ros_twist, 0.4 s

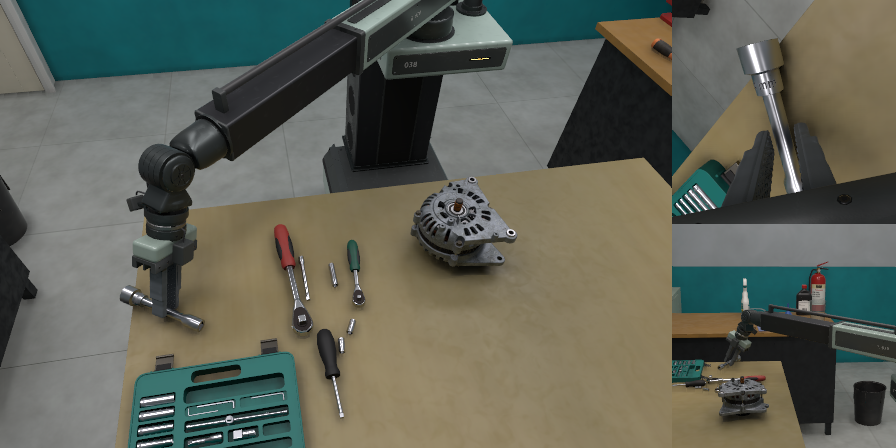R 758 -684 774, 40 -21 -89, -75 48 -45, 22. Camera 1251 -470 1506, -65 12 -75, 17 98 1

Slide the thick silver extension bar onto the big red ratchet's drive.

twist: {linear: {x: 0.002, y: -0.002, z: -0.008}, angular: {x: 0.05, y: 0.06, z: 0.00}}
gripper: {position: 0.022}
